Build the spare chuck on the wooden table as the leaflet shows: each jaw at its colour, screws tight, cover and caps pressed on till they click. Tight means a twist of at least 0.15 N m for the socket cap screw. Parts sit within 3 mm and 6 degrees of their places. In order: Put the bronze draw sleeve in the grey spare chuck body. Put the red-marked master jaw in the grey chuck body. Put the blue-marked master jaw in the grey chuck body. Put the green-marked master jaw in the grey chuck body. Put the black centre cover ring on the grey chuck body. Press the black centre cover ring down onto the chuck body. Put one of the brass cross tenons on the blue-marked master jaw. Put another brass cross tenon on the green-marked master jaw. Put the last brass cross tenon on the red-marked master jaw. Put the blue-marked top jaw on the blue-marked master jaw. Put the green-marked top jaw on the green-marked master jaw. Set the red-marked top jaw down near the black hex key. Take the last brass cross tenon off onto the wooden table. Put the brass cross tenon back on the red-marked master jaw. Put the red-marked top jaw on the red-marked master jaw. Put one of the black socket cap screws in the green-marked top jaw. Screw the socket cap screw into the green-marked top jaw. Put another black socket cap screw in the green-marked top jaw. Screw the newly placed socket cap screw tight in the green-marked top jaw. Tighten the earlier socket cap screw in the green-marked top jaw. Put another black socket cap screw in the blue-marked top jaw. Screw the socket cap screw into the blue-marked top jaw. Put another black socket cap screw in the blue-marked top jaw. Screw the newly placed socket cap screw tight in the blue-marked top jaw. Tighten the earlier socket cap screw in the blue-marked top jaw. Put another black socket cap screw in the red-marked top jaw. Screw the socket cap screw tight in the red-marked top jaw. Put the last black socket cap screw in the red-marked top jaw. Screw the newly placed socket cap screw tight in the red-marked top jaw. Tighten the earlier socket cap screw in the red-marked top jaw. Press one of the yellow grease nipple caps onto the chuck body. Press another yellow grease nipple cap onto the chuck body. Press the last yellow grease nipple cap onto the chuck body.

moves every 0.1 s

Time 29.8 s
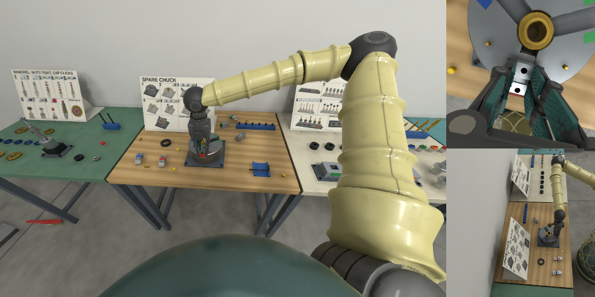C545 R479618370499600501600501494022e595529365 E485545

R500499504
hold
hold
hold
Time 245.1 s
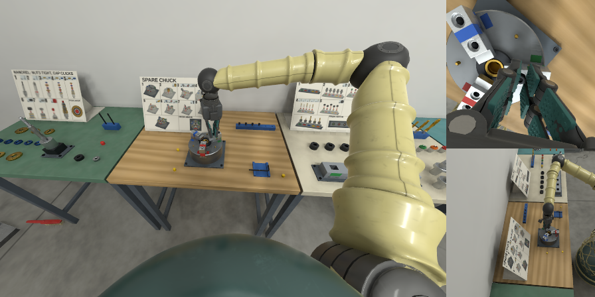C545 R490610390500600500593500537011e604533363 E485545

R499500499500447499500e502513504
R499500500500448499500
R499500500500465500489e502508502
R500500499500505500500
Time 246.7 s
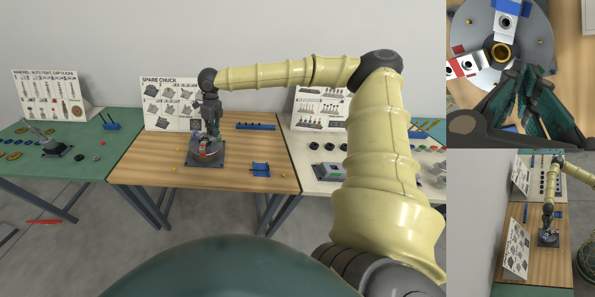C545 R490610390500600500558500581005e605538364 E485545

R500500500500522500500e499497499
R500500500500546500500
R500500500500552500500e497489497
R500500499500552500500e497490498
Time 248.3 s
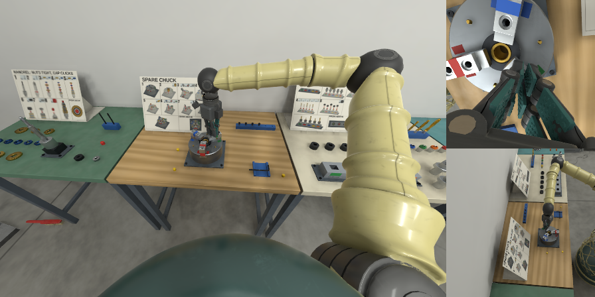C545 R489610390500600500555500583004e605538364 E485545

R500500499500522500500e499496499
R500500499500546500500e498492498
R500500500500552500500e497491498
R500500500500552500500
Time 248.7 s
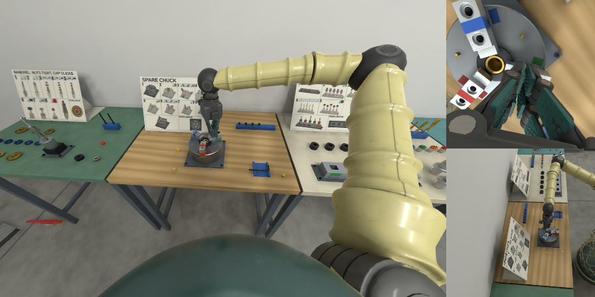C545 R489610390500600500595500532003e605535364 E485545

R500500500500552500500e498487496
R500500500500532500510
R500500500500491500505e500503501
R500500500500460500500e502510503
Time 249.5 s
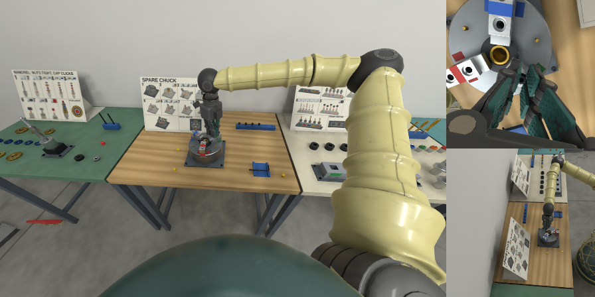C545 R490610390500600500560500580008e605537365 E485545

R500501500500496500500e499503501
R500500500500534500500e499494498
R500500500500550500500e498490497
R499500500500553500500e498489497
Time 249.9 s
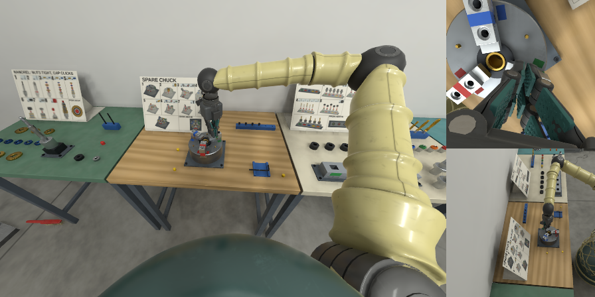C545 R490610390500600500585500553003e605536364 E485545

R500500500500553500500
R500500500500549500510e498489497
R500500500500517500505
R500500500500475500500e502507502
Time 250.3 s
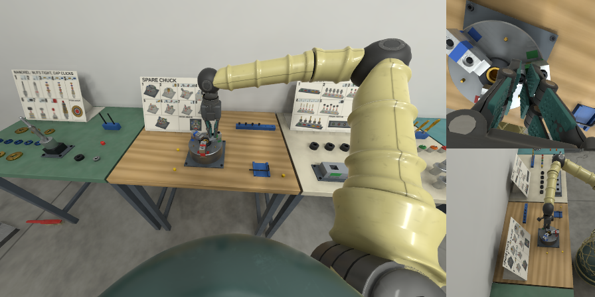C545 R490610390500600500600500504011e604532363 E485545

R500501500500453500500e503512503
R499501499500448500500e503512503
R499500499500447500500e502511503
R500500500500447500500e502511503
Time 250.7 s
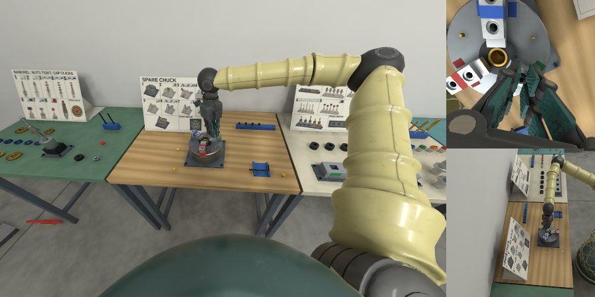C545 R490610390500600500568500573011e605537364 E485545

R500500500500472500489
R500501500501514500500e499498500
R499500500501542500500
R499500499500551500500e498489497
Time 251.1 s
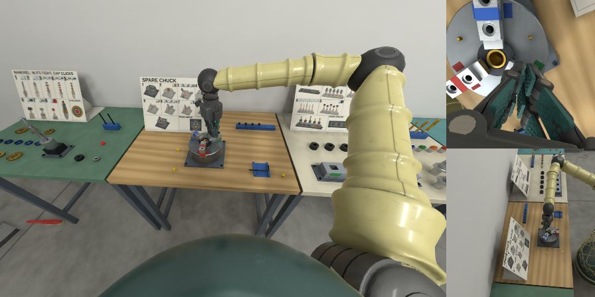C545 R490611390500600500584500554003e605536364 E485545

R499500499500553500500e498490497
R500500500500552500500e497490497
R500500500500539500510
R500500500500500500505e500500500
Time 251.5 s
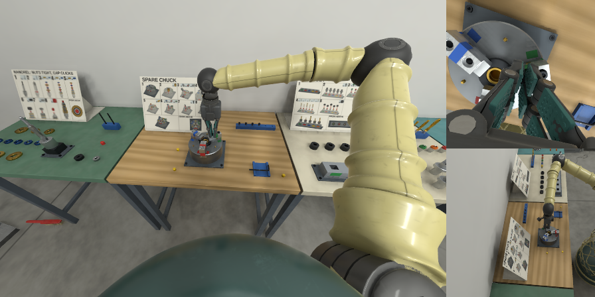C545 R489610390500600500600500495007e604532363 E485545

R500500500500464500500e502510503
R500501500500450500500
R500500500500447500500e502511503
R499500500500447500500e502514504
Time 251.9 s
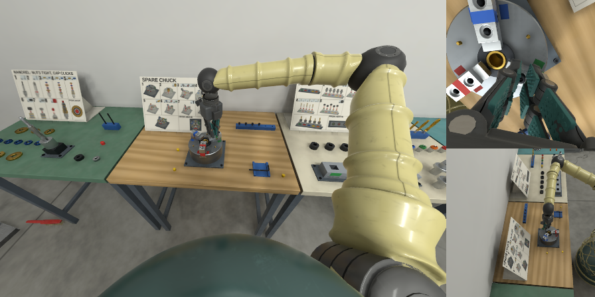C545 R490610390500600500577500564011e605536364 E485545

R499501500500453500489
R500501500500487500500e500503501
R500500500500528500500
R500500500500548500500e498492498
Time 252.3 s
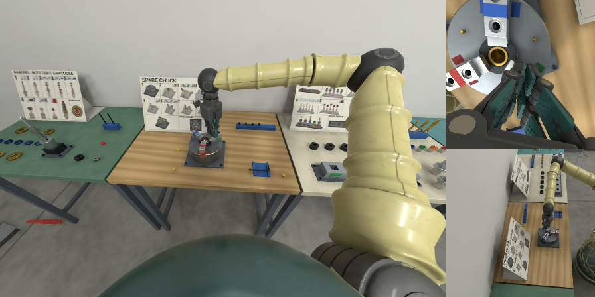C545 R489610390500600500571500571003e605537364 E485545

R499500499500552500500
R500500499500552500500e497489497
R500500499500552500510
R500500500500525500505e498495499
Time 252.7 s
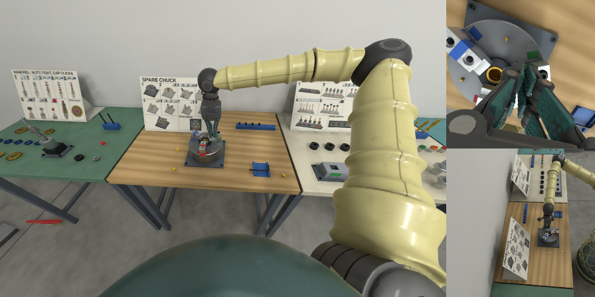C545 R489610390500600500600500495012e604532363 E485545

R500500500500482499500e501506502
R500501500500456500500
R500500500500448500500e503512503
R499500500500447500500e502514504
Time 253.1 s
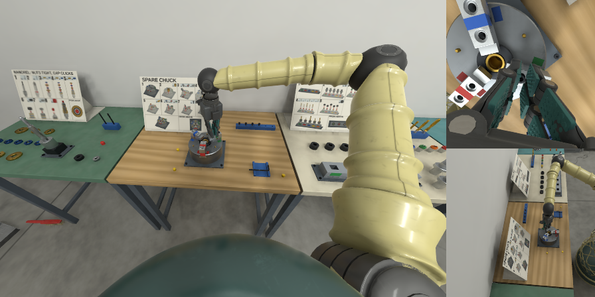C545 R490610390500600500589500546011e605535364 E485545

R499501500500448499500e502512504
R500501500500464500489
R500501500500504500500
R500500500500538500500e498493498
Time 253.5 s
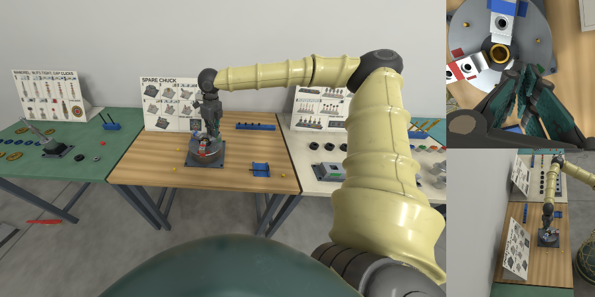C545 R489611390500600500563500578004e605538365 E485545

R499500499500551500500
R499500499500552500500e498489497
R499500499500552500500e497491498
R500500500500545500510
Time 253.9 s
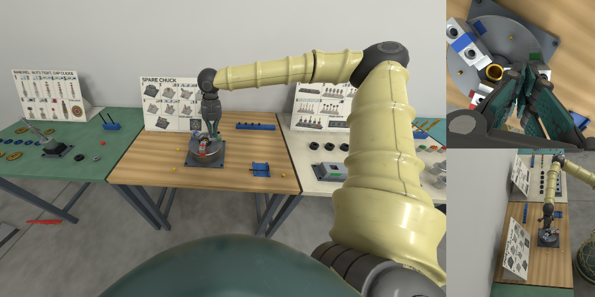C545 R489610390500600500600500503004e604533363 E485545

R500500500500509500505e499497499
R500500500500470500500e502508502
R500501500500451500500e503514504
R500501500500447500500
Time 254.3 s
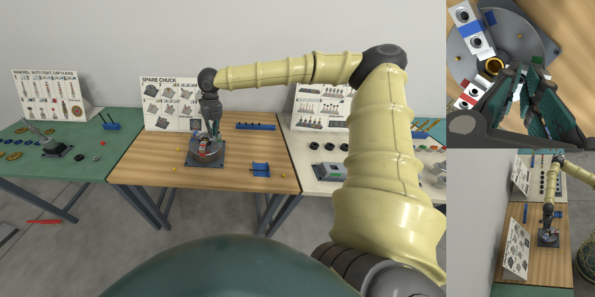C545 R489610390500600500590500544011e604535364 E485545

R500500500500447500500e502511503
R499500500500449500489e503512503
R499501500500480500500
R500501500501522500500e499496499
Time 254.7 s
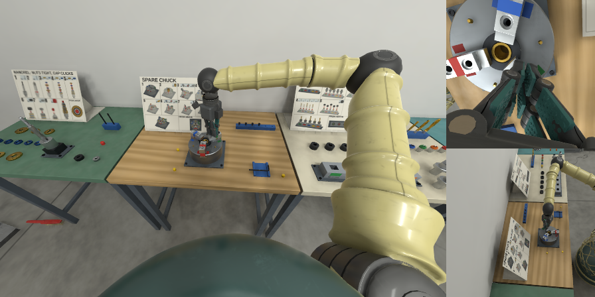C545 R489610390500600500562500579003e605538365 E485545

R500501500501546500500e498492498
R500501500500552500500e498489497
R500501500500552500500e497489497
R500501500500552500500
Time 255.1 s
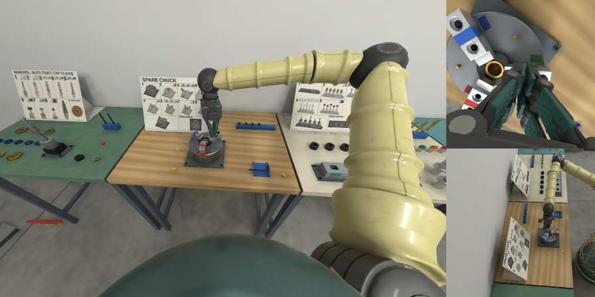C545 R489610390500600500599500513003e604534364 E485545

R500500500500542500500e498492498
R500500500500521500500
R500500500500506500500
hold
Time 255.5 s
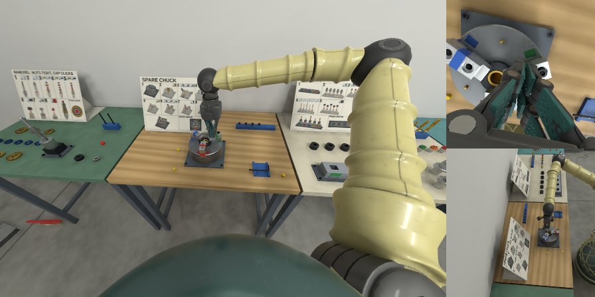C545 R489610390500600500599500484003e604532363 E485545

hold
R500500500500478500510
R500500500500456500505e502510503
R500500500500448500500
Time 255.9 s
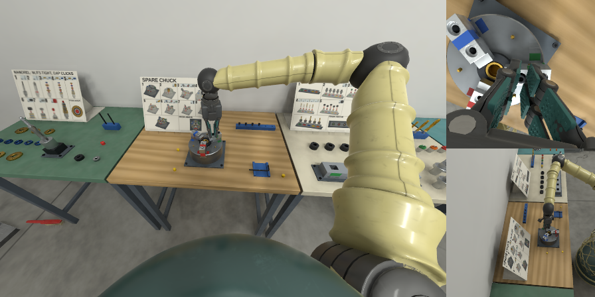C545 R490610390500600500597500526010e604534363 E485545

R500501500500448500500e501514504
R499501499500448499500
R499501499500449499489e501510503
R499501500500479500500
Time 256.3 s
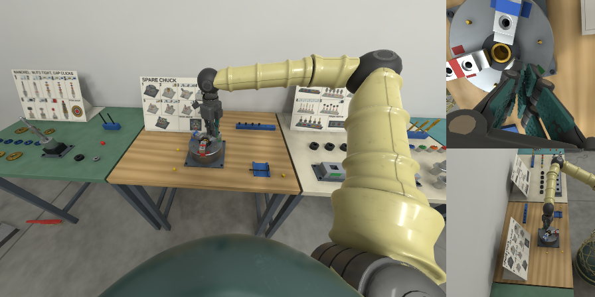C545 R490610390500600500555500583004e605538365 E485545

R500500500500521500500e500497499
R500500500500546500500
R500500500500552500500e498489497
R500500500500552500500e498492498
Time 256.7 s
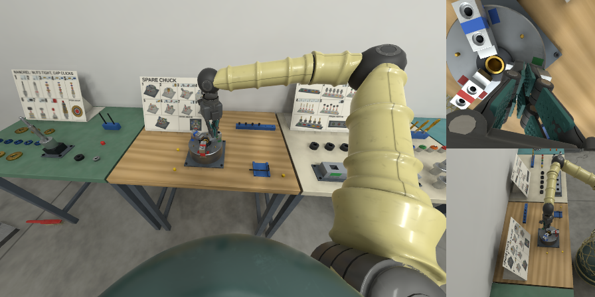C545 R490610390500600500595500532003e605535364 E485545

R500500499500552500500
R500500499500533500510
R500500500500495500505e500503501
R500500500500486500500
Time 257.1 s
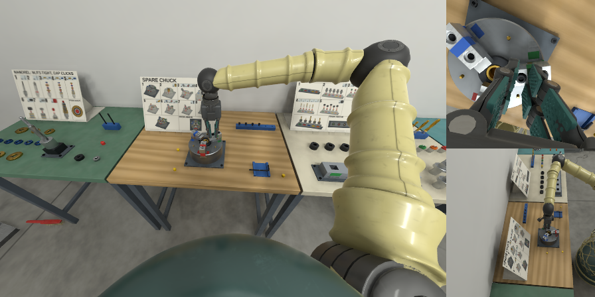C544 R490610390500600500600500504016e604533363 E485545

hold
R499500500
hold
hold
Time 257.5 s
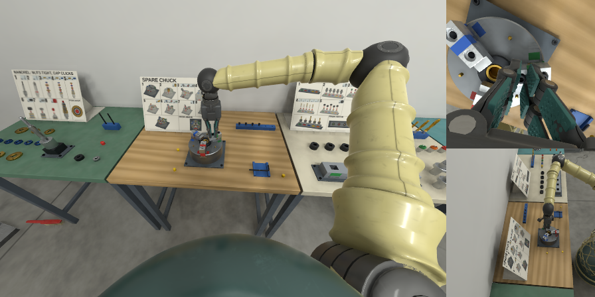C545 R489610390500600500600500508011e604533363 E485545

R500500500500483500500
R500501499500466500500e502507502
R500501499500461500500
R500501500500461500500e501511503
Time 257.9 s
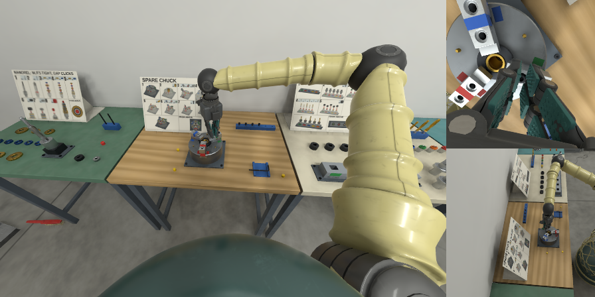C545 R489611390500600500585500553011e605535364 E485545

R499501500500460500500
R499501500500465500489e501508502
R499501500500493500500
R500501500500522500500e499496499
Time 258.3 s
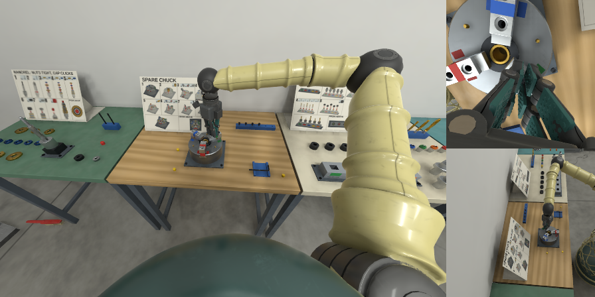C545 R489610390500600500564500577005e605538364 E485545

R500500499500534500500e499493498
R500500499500537500500e498495499
R500500499500539500500
R500500499500539500500e497492498
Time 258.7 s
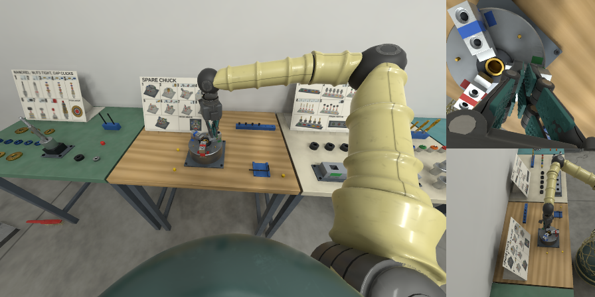C545 R489611390500600500596500528005e604535364 E485545

R500500499500538500500
R500500499500537500500e498492498
R500500499500525500500
hold
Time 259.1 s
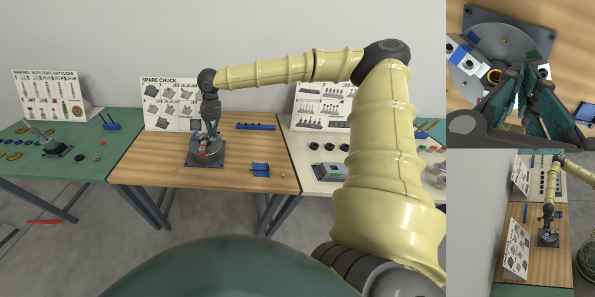C545 R489611390500600500600500490005e604532363 E485545

hold
hold
R500500499500500500510
R500500499500484500504
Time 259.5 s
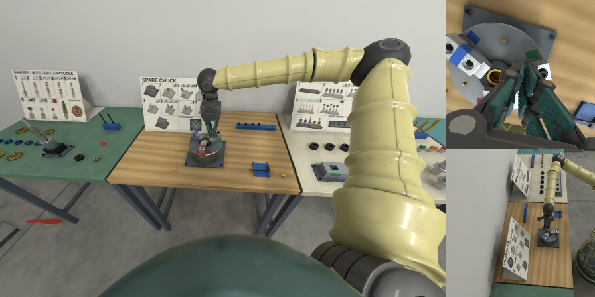C545 R489611390500600500600500495009e604532363 E485545

R500499499500466500500e502509502
R500500500500457500500
R500500500500458500504e502511503
R499500500500474500500
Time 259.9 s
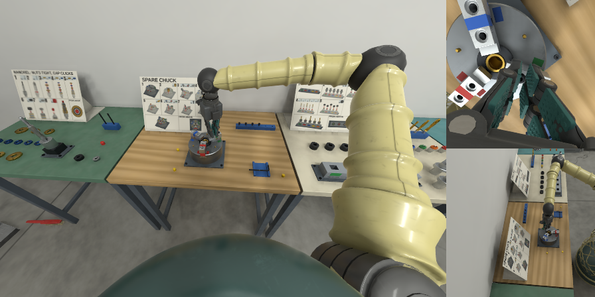C545 R489610390500600500586500551013e605536364 E485545

R500500500500491500500
R500496500500498500500
R502492501500495500500
R508491504500485500500
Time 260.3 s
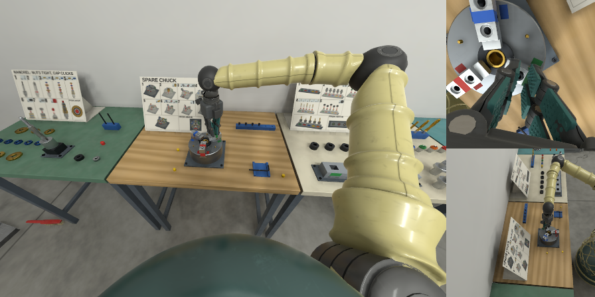C545 R490608391500600500580500560014e605536364 E485545

R514494507500475500500e513507496
R515501507500475500500e514511497
R512506506500480499500e509510499
R505507503500488499500
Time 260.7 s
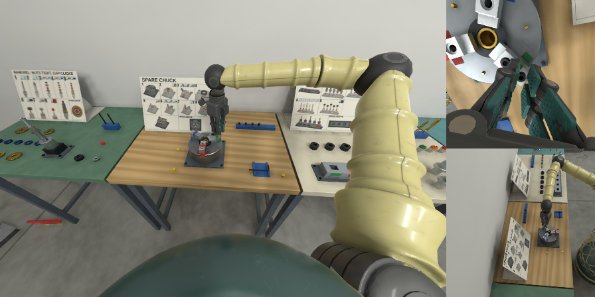C545 R496609393500600500556500583014e610539362 E485545

R501507501
hold
hold
hold
R499500499
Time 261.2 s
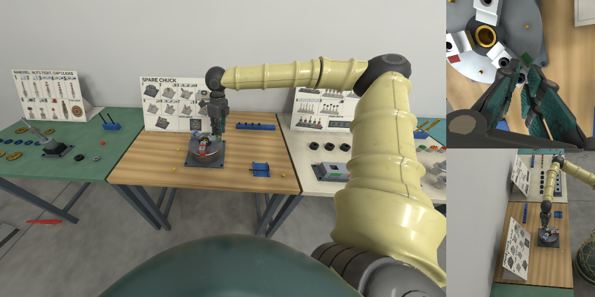C545 R496610394500600500555500584014e611540363 E485545

hold
hold
R500501500500521500486
R500501500500543500500e499493498
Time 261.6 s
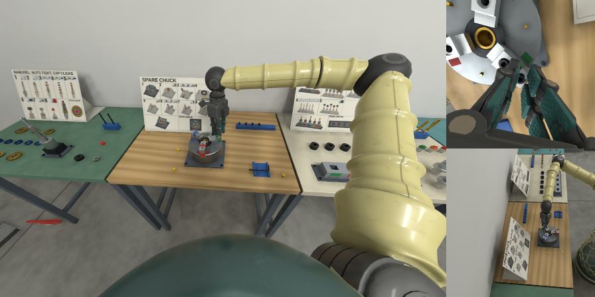C545 R496610394500600500565500576012e610539362 E485545

R500501500500550500500
R500500500500550500500e499492498
R499500500501551500500
R499500500501543500504e498492498
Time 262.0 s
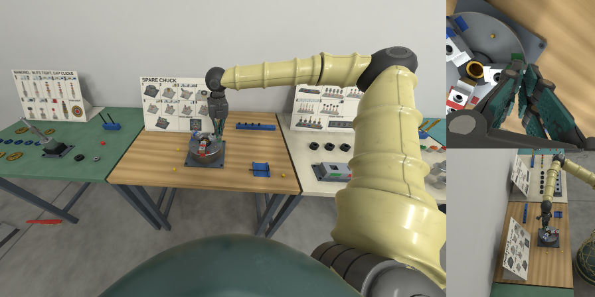C545 R496611394500600500600500510006e609535361 E485545

R499500500500507500500
R499500500500470500500e502508502
R500501500500464500500
R501501500500475500500
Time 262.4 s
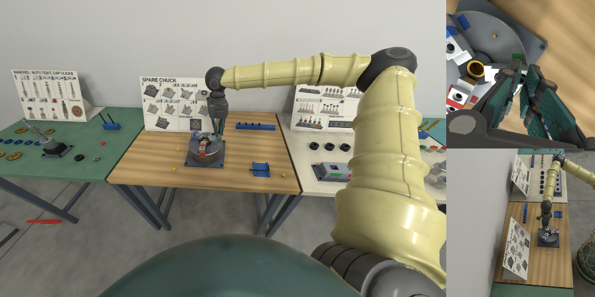C545 R496610394500600500596500527010e610536362 E485545

R500500500500481500500
R500500500500483500500e501505501
R499500499500483500500
R500500499500483500500
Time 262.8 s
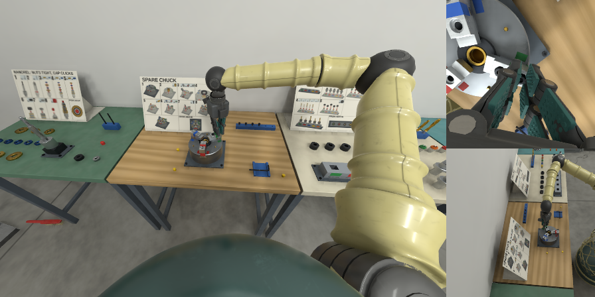C545 R496610394500600499585500553010e610538362 E485545

R500500500501475500500e501505501
R499500500501461500500e500510503
R500500500500472499490
R500501500500510500500
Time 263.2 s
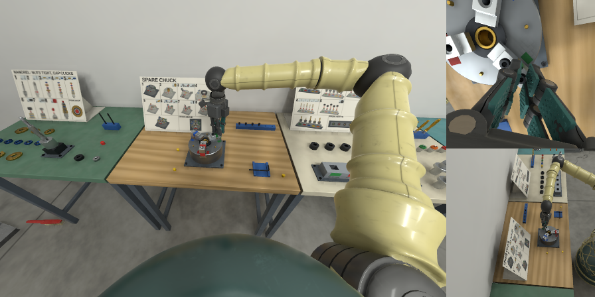C545 R496610394500600500556500583008e611540362 E485545

R499501500500540500500e499492498
R499500500500551500500e498491498
R499500500500552500500e498491498
R500500500500552500500
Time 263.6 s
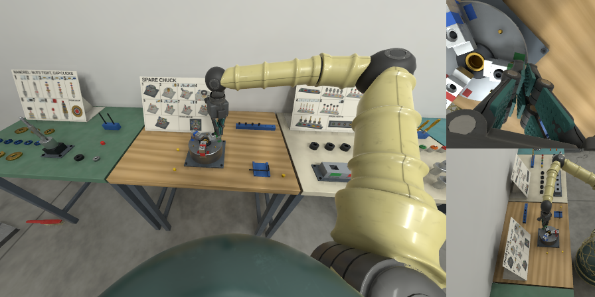C545 R496610394500600500596500529003e610536362 E485545

R500500499500543500510e498492498
R500500499500505500505
R499500500500467500500e502508502
R499501500500450500500
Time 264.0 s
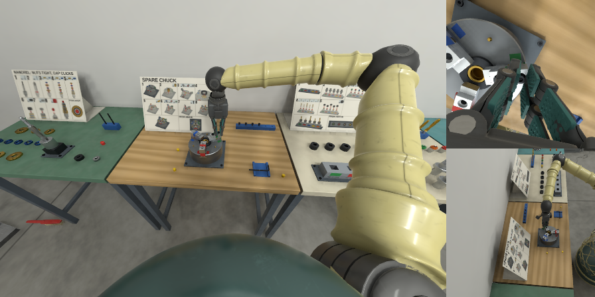C545 R496610394500600500598500517011e610536362 E485545

R500501500500447500500e502511503
R500500500500447500500e502512503
R500500500500451499489e502511503
R500500500501483500500
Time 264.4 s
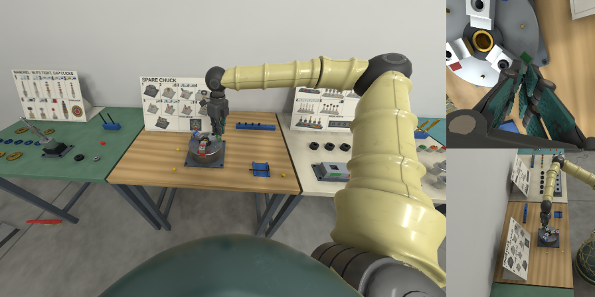C545 R496610394500600499564500577007e610540363 E485545

R499500500501525500500
R499500500500547500500e498491498
R499500500500552500500
R500500500500552500500e499490497
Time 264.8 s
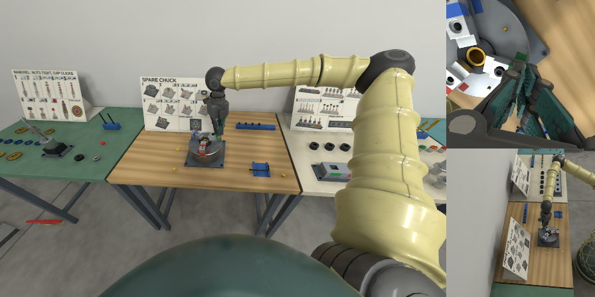C545 R496610394500600500592500540003e610536362 E485545

R500500499500552500500e499492498
R500500499500529500510
R500500500500487500505
R499500500500458500500e502509502
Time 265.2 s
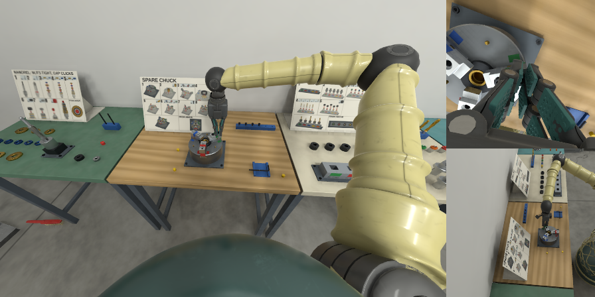C545 R496610394500600500600500507011e610535361 E485545

R499501500500448500500
R500501500500447500500e503513503
R500501499500448500500
R500500500500461499489e502508502
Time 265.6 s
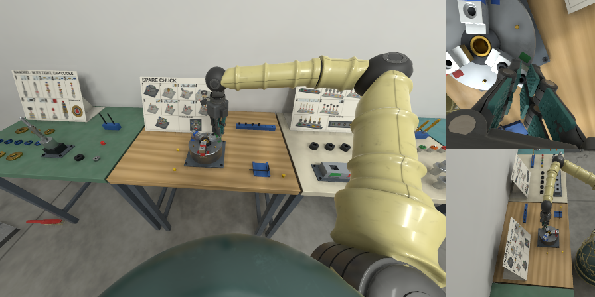C545 R496610394500600500566500575011e611539362 E485545

R500500500500500499500
R500500500500536500500e498495499
R500500500501551500500
R500500500500552500500e499489497
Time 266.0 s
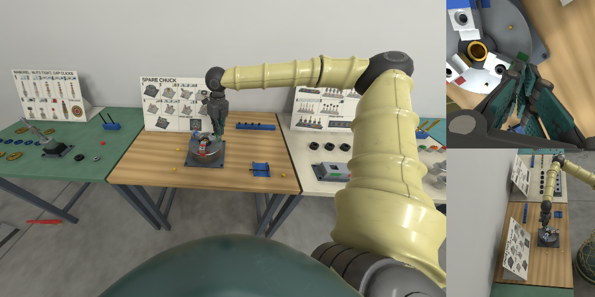C545 R496610394500600500581500559003e610537362 E485545

R499500500500552501500e500491497
R499500500500548500510
R499500500500513500505e499498500
R499500500500472500500
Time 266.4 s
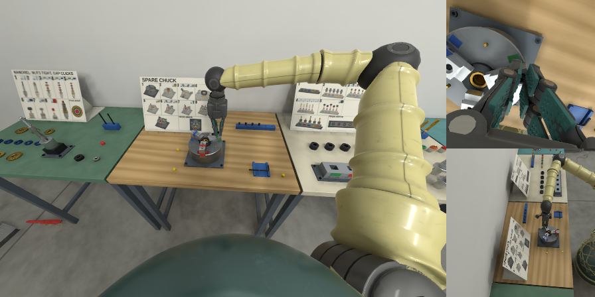C545 R496610394500600500600500498011e609534361 E485545

R501501500500452500500e504511502
R501501499500447500500e503513503
R500500499500447500500e502512503
R499500500501448500489e502509502
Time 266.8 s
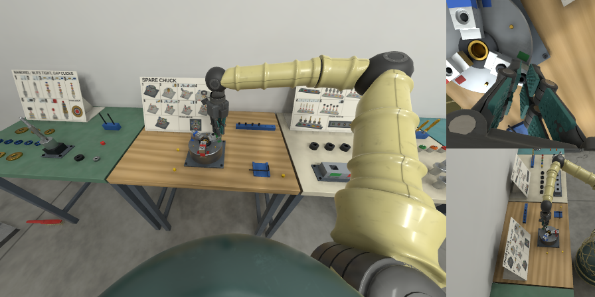C545 R496610393500600499574500567011e610539362 E485545

R499501500501475500500
R500500500500518500500e498498500
R500500500500544500500
R500500500500552500500e498491498
